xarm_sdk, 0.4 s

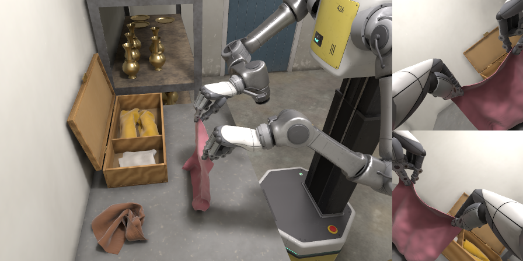R 611 200 221, 54 15 -83, 79 23 56, 0, tips 18 46 135, 17 60 136, 7 48 68, -11 47 60. L 611 381 222, 56 -7 -83, -82 11 -56, 0, tips 18 -45 135, 17 -60 136, 7 -49 67, -11 -47 60. Base. Camera 710 925 742, -9 -78 -61, -99 12 0
right.set_servo_cartesian([611.3, 199.5, 221.2, 145.8, 0.2, 106.1])
right.set_gripper_position(0)
right.move_thumb(17.6, 45.5, 135.0)
right.move_index(17.2, 60.2, 135.9)
right.move_middle(7.0, 48.5, 68.1)
right.move_ring(-10.8, 46.7, 60.4)
left.set_servo_cartesian([610.7, 381.0, 222.2, -145.7, 0.4, -97.7])
left.set_gripper_position(0)
left.move_thumb(17.5, -45.0, 135.3)
left.move_index(17.3, -59.6, 136.3)
left.move_middle(7.2, -48.6, 67.4)
left.move_ring(-10.8, -47.1, 60.1)
base.move(0.0, 0.0, 0.0)

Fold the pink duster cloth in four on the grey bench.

right.set_servo_cartesian([577.5, 194.5, 200.0, 147.0, 0.1, 106.2])
right.move_thumb(20.7, 69.1, 124.8)
right.move_index(22.2, 36.1, 125.3)
right.move_middle(6.9, 47.9, 68.3)
right.move_ring(-10.8, 46.1, 60.5)
left.set_servo_cartesian([576.8, 375.8, 201.1, -146.9, -0.2, -97.7])
left.move_thumb(20.5, -70.0, 124.3)
left.move_index(22.2, -35.1, 125.8)
left.move_middle(7.2, -48.5, 67.7)
left.move_ring(-10.8, -46.5, 60.0)
